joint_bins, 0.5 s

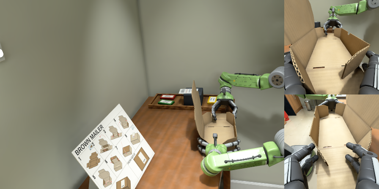R joints 21 11 61 15 103 -135 34, 549 -168 815, -2 83 -56, 100 2 0, 81, tips 19 -50 146, 18 46 147, -18 46 147, -18 -46 147. L joints 17 14 27 42 123 -130 37, 548 90 807, 3 -98 -21, -100 -3 0, 126, tips 18 91 136, 18 -90 136, -18 -91 136, -18 91 136. Torso joints 610. Base. Camera 374 1415 1638, 34 -86 -38, -94 -32 -12

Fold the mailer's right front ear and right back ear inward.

127 128 127 128 127 129 127 152 127 131 128 128 128 128 128 128 128 128 128 128 128 128 128 128 128 128 128 255 128 128 128 128 127 128 128 129 128 128 128 128 128 128 128 128
